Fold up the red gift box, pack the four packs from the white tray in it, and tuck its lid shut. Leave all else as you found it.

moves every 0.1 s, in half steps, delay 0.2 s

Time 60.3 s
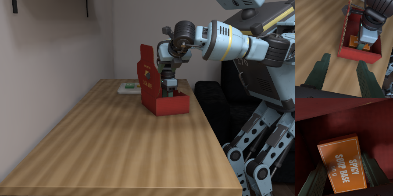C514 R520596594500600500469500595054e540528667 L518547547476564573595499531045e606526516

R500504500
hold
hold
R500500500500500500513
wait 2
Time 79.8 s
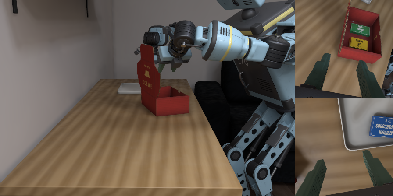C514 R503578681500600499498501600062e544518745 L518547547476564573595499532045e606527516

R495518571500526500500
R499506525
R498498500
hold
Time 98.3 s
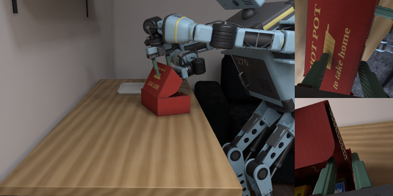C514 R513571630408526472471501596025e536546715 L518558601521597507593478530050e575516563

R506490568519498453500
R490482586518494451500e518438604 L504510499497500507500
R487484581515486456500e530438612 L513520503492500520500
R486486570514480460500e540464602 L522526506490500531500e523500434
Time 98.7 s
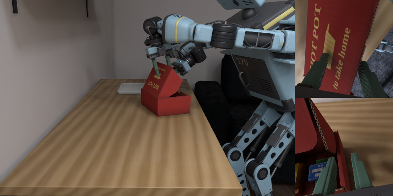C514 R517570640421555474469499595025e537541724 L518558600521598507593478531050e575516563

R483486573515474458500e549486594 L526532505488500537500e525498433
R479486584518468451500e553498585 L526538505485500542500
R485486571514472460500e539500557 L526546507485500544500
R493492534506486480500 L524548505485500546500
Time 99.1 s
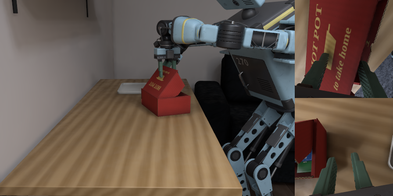C514 R514566657447579471454502589025e545533746 L522564602497600499595504531050e579515551

L522548506489500535500
L517538504495500515500
R500502500500500500500 L513528501498500502500
R500502500
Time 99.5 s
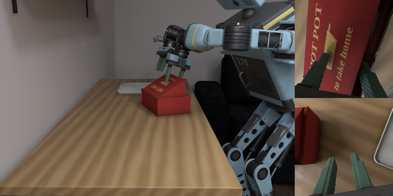C514 R513565664461587469446505584025e550533754 L527573604467594490589534530051e583517542

hold
hold
L513510503506500478524
L522518508514500458500
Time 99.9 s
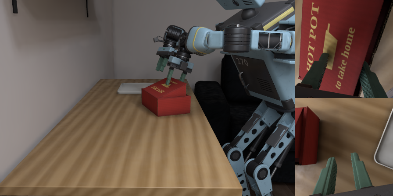C514 R513565664461587469446505584025e550533754 L528575604467594490589535529051e583518542

L520522508518500449500
L513524503516500450500
L509530502513500456500
L500522500510500469500
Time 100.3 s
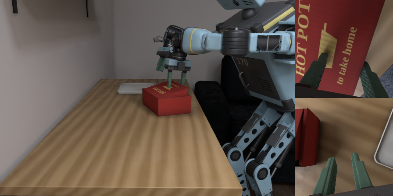C514 R513565664461587469446505584025e550533754 L531577605492600498595508532059e582521543

L500514500506500482500
hold
hold
hold
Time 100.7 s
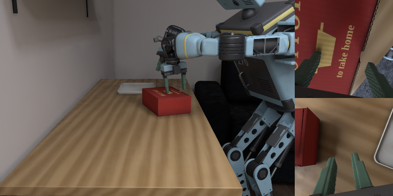C514 R513565664461587469446505584025e550533754 L532580605510599504594489531075e580526548

L502482498e500484500
L502454491e505470493
L509430476500494502500e513464475
L521428457501486504500e530464449
L535446435504476509500
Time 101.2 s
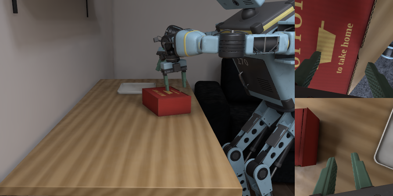C514 R513565664461587469446505584025e550532754 L532576604511599504594488531075e580523547

L544470419505468513500
L547486412503464516500
L547488414503464516500
L549488414503464516500e591496419
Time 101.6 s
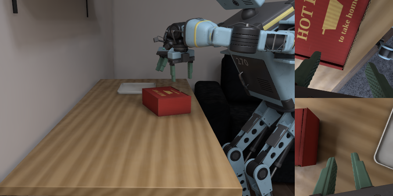C514 R513565664461587469446505584025e550533754 L539565591503600507588494546075e590518532

L549488414503462516500e599494426
L549488414503462516500
L544488419503466516500
L528494449502480510500
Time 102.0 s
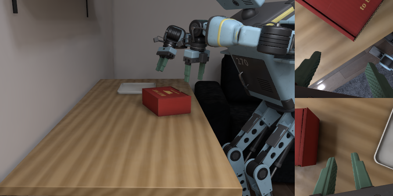C514 R513565664461587469446505584025e550533754 L549562573488599508572503569075e610517513

hold
L500500500
hold
hold
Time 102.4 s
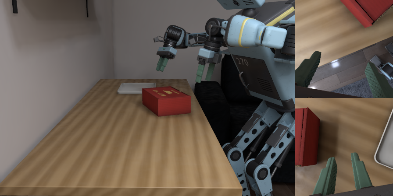C514 R513565664461587469446505584025e550532754 L556560561479597508560507580075e624518506

hold
hold
hold
hold
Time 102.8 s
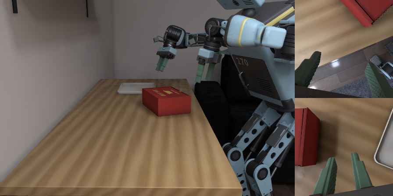C514 R513565664461587469446505584025e550532754 L556560561479598508560507580075e624518506

hold
hold
hold
hold
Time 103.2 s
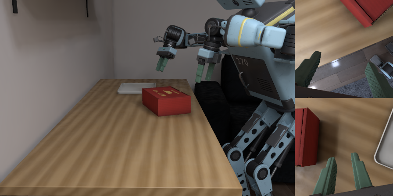C514 R513565664461587469446505584025e550532754 L556560561479598508560507580075e624518506

hold
hold
hold
hold
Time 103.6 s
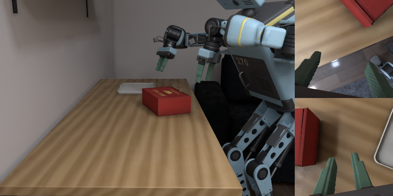C514 R513565664461587469446505584025e550532754 L556560561479598507560507580075e624518506

done
